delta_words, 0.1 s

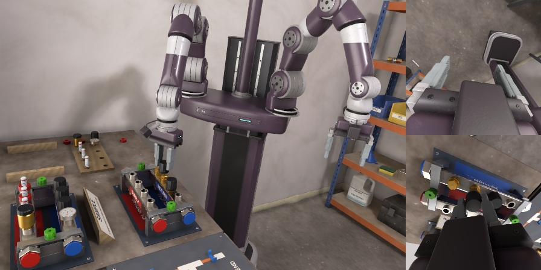R -80 463 902, -1 100 0, 88 1 -47, 34. L 483 374 879, 0 100 0, -94 0 35, 94. Base. Camera 600, 4 36 93, 100 -10 0

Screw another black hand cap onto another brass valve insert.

R right 3 down 5 near 3 ccw 2 close 4 L left 1 B500500500
